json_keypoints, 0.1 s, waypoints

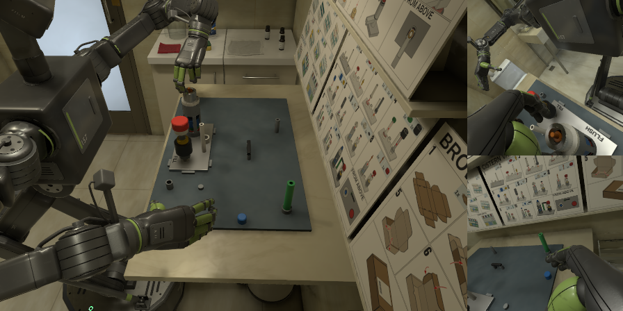R 401 -279 180, -1 82 -57, 100 1 -1, 96, tips 15 -12 123, 21 106 124, 4 106 125, -13 107 122, -28 104 102. L 359 166 210, 1 0 -100, 39 92 0, 53, tips 16 -12 124, 24 -80 125, 6 -81 126, -10 -41 61, -22 -40 54. Base. Camera 518 -675 674, -2 74 -67, 100 2 0
{"right": {"points": [402.8, -377.8, 248.5, 343.4, -279.6, 180.6, 459.4, -278.9, 179.3], "thumb": [15.0, -12.1, 123.1], "index": [21.1, 105.7, 124.2], "middle": [4.0, 106.3, 125.3], "ring": [-12.5, 106.7, 121.6], "little": [-28.1, 104.4, 102.2]}, "left": {"points": [357.9, 166.1, 330.2, 373.0, 199.9, 210.3, 344.8, 132.8, 210.0], "thumb": [15.7, -12.5, 124.5], "index": [24.2, -80.2, 125.4], "middle": [5.8, -80.6, 125.5], "ring": [-10.0, -40.5, 60.5], "little": [-22.0, -40.3, 54.5]}, "base": [0.0, 0.0, 0.000]}

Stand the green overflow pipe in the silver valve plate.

{"right": {"points": [403.0, -377.3, 249.1, 343.5, -279.6, 180.6, 459.5, -278.7, 179.4], "thumb": [14.9, -12.0, 123.1]}, "left": {"points": [357.9, 165.9, 346.8, 372.4, 200.2, 227.0, 345.2, 132.5, 226.6], "thumb": [15.5, -12.4, 124.4], "index": [24.2, -80.7, 125.4], "middle": [5.8, -80.1, 125.6], "ring": [-10.1, -40.4, 63.9], "little": [-21.7, -40.2, 56.7]}, "base": [-0.3, -0.5, 0.000]}
